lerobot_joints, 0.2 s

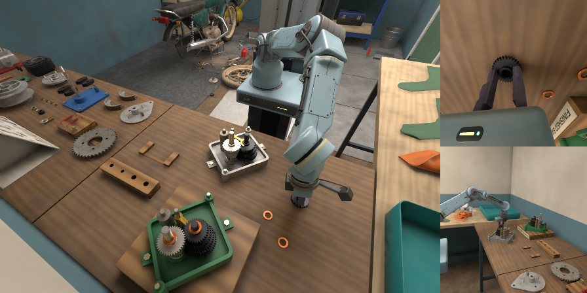R joints -38 63 -29 61 20 75 62, 658 319 23, -3 17 -98, 98 20 0, 27. Torso joints 521. Base. Camera 1006 273 538, -60 -35 -72, -48 88 -3
{"j1.pos": -38.1, "j2.pos": 63.2, "j3.pos": -29.4, "j4.pos": 60.5, "j5.pos": 19.7, "j6.pos": 75.1, "j7.pos": 61.7, "grip.pos": 38, "t1.pos": 521.2, "forward.pos": 0.0, "left.pos": 0.0, "turn_left.pos": 0.0}

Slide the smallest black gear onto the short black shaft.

{"j1.pos": -38.1, "j2.pos": 63.2, "j3.pos": -29.4, "j4.pos": 60.6, "j5.pos": 19.7, "j6.pos": 75.1, "j7.pos": 61.7, "grip.pos": 1, "t1.pos": 521.2, "forward.pos": -0.1, "left.pos": 0.0, "turn_left.pos": 0.0}
